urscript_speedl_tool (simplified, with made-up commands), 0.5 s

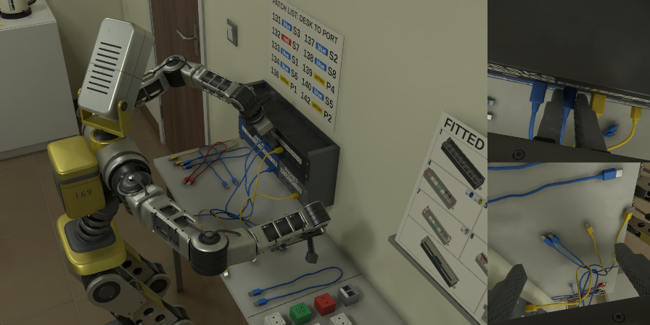R 125 1059 1130, -22 85 48, -90 0 -43, 100. L 87 955 1483, 44 87 21, 43 1 -91, 14. Base. Camera 1245, 0 57 82, 100 0 0

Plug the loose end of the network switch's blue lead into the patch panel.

right: speedl(in_tool([0.000, 0.000, 0.000, 0.00, 0.00, 0.00]), a=5)
right: rq_move(23)
left: speedl(in_tool([-0.003, 0.003, -0.003, 0.00, -0.01, 0.01]), a=5)
left: rq_move(255)
set_base([0.000, 0.000, 0.000])
